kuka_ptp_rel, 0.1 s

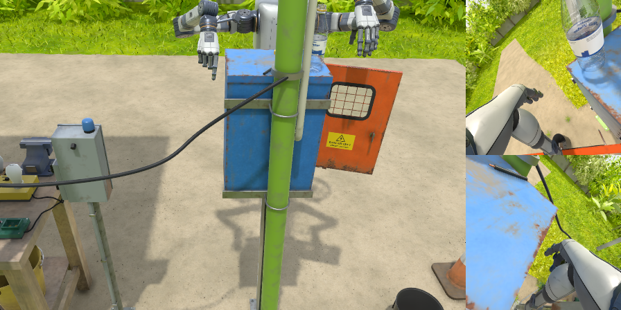R joints 70 78 -41 111 -101 86 -153, 435 -321 1465, 0 0 -100, 100 3 0, 66, tips 15 -10 124, 15 99 125, 6 44 75, -10 40 66, -22 39 60. L joints 109 48 -66 98 80 -102 47, 466 185 1574, 0 0 -100, -100 0 0, 96, tips 15 12 123, 21 -106 124, 4 -106 125, -13 -107 122, -28 -104 102. Torso joints 942. Camera 1777 -324 2029, -82 5 -57, 4 100 3

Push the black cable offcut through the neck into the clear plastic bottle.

R: PTP_REL {A1 3.76, A2 -3.11, A3 1.04, A4 -1.46, A5 0.83, A6 4.64, A7 -0.83}
R: GRIP(49.8)
R: SET_thumb({thumb_x 0.1, thumb_y 2.1, thumb_z -0.3})
R: SET_index({index_x 0.0, index_y -3.4, index_z -4.2})
L: PTP_REL {A1 -0.02, A2 -0.06, A3 -0.03, A4 -0.10, A5 -0.04, A6 0.03, A7 -0.04}
